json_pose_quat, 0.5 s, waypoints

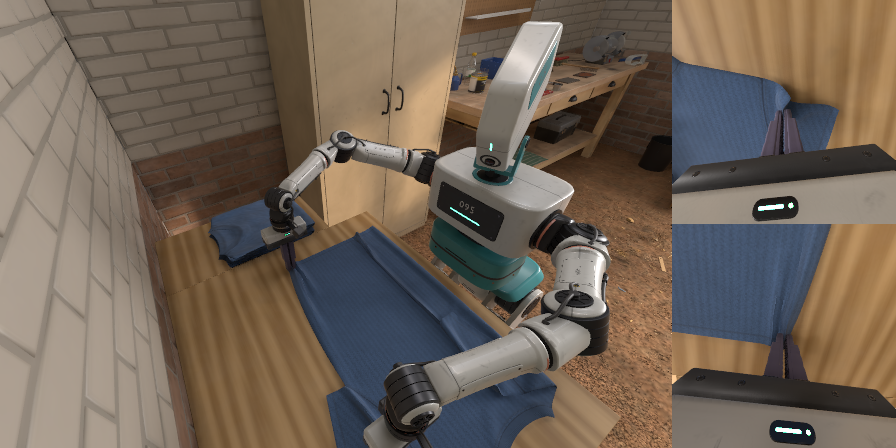R 585 -287 24, 2 0 -100, 100 0 2, 4. L 631 284 30, 1 0 -100, 100 0 1, 4. Base. Camera 793 389 743, -39 -67 -63, -84 53 -5
{"right": {"position": [0.585, -0.287, 0.024], "rotation": [0.007, 0.709, 0.706, 0.006], "gripper": 0.004}, "left": {"position": [0.631, 0.284, 0.030], "rotation": [0.003, 0.708, 0.707, 0.006], "gripper": 0.004}, "base": [0.000, 0.000, 0.000]}

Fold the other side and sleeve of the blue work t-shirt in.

{"right": {"position": [0.573, -0.287, 0.051], "rotation": [0.025, 0.709, 0.705, 0.027], "gripper": 0.003}, "left": {"position": [0.612, 0.284, 0.068], "rotation": [0.016, 0.707, 0.706, 0.018], "gripper": 0.002}}
